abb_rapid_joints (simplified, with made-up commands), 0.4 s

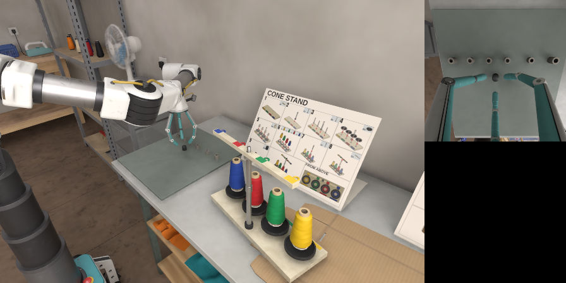R joints 65 24 -70 64 -115 87 -23, 624 -96 57, 0 0 -100, -51 -86 0, 48, tips 0 -31 200, 26 15 199, -27 15 200. Torso joints 453. Base. Camera 73 -961 630, 55 67 -50, 75 -66 -6
MoveAbsJ [65.1,24.2,-70.1,63.9,-114.7,87.4,-23.4], v10, fine, tool0;
g_MoveTo 48.4;
Set_thumb [0.0,-30.7,199.7];
Set_index [26.2,15.0,199.3];
Set_middle [-26.7,15.4,199.7];
Set_torso [453.4];
Set_base [0.0,0.0,0.0];

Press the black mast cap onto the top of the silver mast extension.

MoveAbsJ [64.3,23.5,-70.4,62.0,-115.1,85.9,-24.3], v20, fine, tool0;
g_MoveTo 38.4;
Set_thumb [0.0,-25.7,199.7];
Set_index [22.2,13.1,199.3];
Set_middle [-21.7,12.4,199.7];
Set_base [0.1,0.1,0.0];
